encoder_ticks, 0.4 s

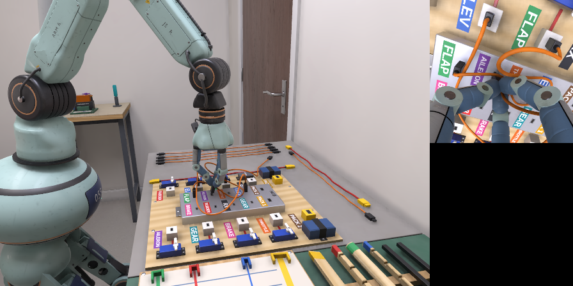R joints 27 24 110 6 38 -22, 397 -209 64, 0 0 -100, 99 -16 0, 0, tips 0 -9 146, 8 0 147, -7 3 147. Torso joints 270. Base. Camera 302 -831 367, 15 94 -31, 98 -17 -4
2353,2325,3301,2115,2483,1800,0,0,-9,146,8,0,147,-7,3,147,270,0,0,2048

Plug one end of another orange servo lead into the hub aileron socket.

2355,2330,3300,2116,2479,1798,1,0,-7,148,4,10,146,-7,5,146,270,0,0,2048
